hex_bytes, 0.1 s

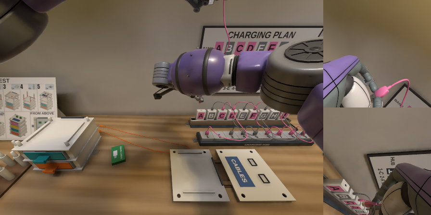R 171 238 445, 75 65 -12, 26 -13 96, 0, tips 15 39 124, 17 55 125, 7 45 64, -10 42 57. L 125 -64 377, 61 42 67, 74 0 -67, 4, tips 18 -33 106, 18 -59 107, 7 -45 63, -11 -43 56. Base. Head 0 33. Camera 440, 0 54 84, 100 0 0

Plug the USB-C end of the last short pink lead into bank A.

83789888676B80E7A1FFF8008008008008008008008008008008008007A07C8896800800800FFF800800800800800800800800800800800800800800800800800
